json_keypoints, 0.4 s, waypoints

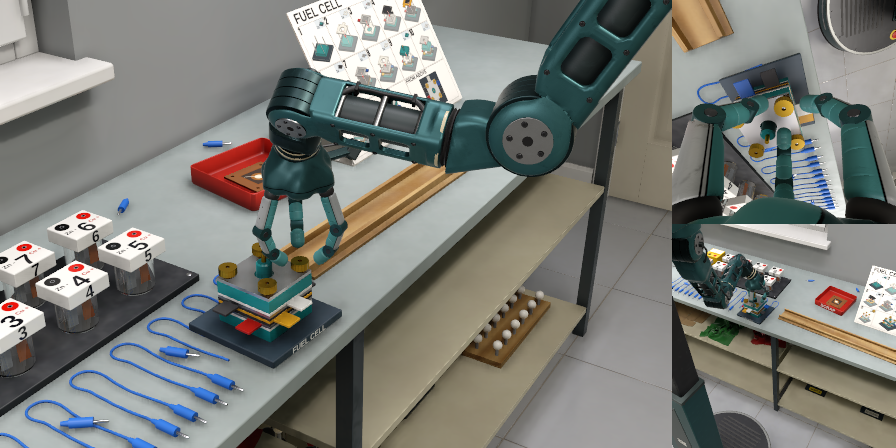R 519 87 117, -1 0 -100, -69 72 1, 41, tips 0 -28 152, 25 14 153, -25 14 152. Base. Camera -174 933 744, 53 -70 -48, -80 -60 0
{"arm": {"points": [519.4, 86.8, 236.7, 539.5, 65.0, 116.5, 497.8, 108.9, 116.8], "thumb": [0.0, -28.4, 152.3], "index": [24.9, 14.4, 152.6], "middle": [-24.7, 14.2, 152.1]}, "base": [0.0, 0.0, 0.000]}

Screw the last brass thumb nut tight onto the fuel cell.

{"arm": {"points": [518.9, 86.2, 236.6, 549.5, 84.9, 116.6, 488.8, 87.8, 116.5], "thumb": [0.0, -28.3, 152.2], "index": [25.1, 14.3, 152.7], "middle": [-24.1, 13.9, 151.5]}, "base": [-0.1, 0.0, 0.000]}
